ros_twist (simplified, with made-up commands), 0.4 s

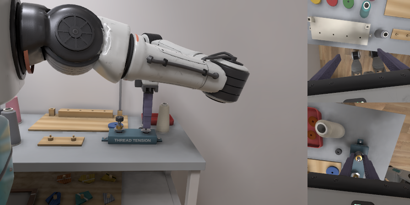R 336 -485 65, -1 0 -100, -96 27 0, 32. L 369 53 208, 0 0 -100, 0 -100 0, 128. Base. Camera -343 -218 316, 89 -38 -24, -38 -92 6

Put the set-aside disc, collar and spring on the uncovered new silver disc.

right_twist: {linear: {x: 0.000, y: -0.001, z: -0.028}, angular: {x: 0.02, y: -0.01, z: 0.00}}
right_gripper: {position: 0.043}
left_twist: {linear: {x: 0.000, y: 0.000, z: 0.000}, angular: {x: 0.00, y: 0.00, z: 0.00}}
left_gripper: {position: 0.128}
cmd_vel: {linear: {x: 0.000, y: 0.000}, angular: {z: 0.000}}
